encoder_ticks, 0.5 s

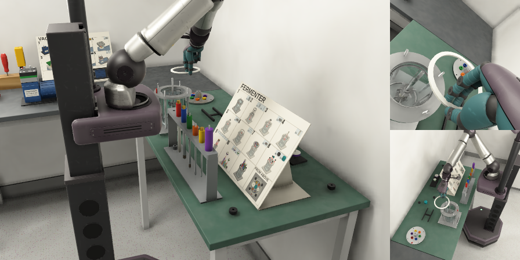R joints 12 48 69 109 -36 26 -23, 360 365 258, 0 0 -100, 0 100 0, 3, tips 15 37 124, 24 55 126, 6 56 125, -10 42 56, -22 42 51. Torso joints 801. Base. Camera -54 -1091 711, 26 86 -43, 96 -29 0
2182,2591,2829,3288,1635,2340,1790,3,15,37,124,24,55,126,6,56,125,-10,42,56,-22,42,51,801,0,0,2048

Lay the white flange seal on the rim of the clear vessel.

2122,2528,2735,3427,1604,2176,1874,0,17,52,119,22,47,123,5,48,122,-10,42,56,-21,42,51,800,0,0,2048
